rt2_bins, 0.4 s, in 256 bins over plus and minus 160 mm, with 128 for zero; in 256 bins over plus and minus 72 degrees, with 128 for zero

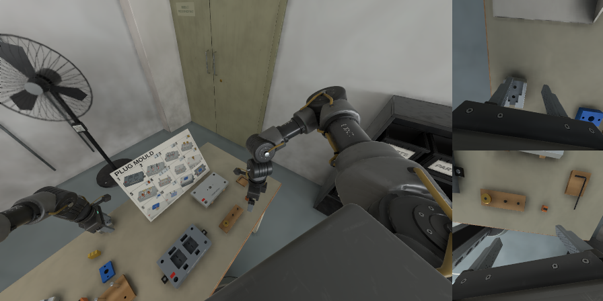R 380 -300 148, 0 0 -100, 72 -69 0, 110. L 612 327 36, 3 -13 -99, -97 -24 0, 60. Base. Camera 123 -37 770, 65 -33 -69, -45 -89 0

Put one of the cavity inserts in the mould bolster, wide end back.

0 128 128 128 128 128 128 0 128 128 140 128 128 128 116 128 128 128
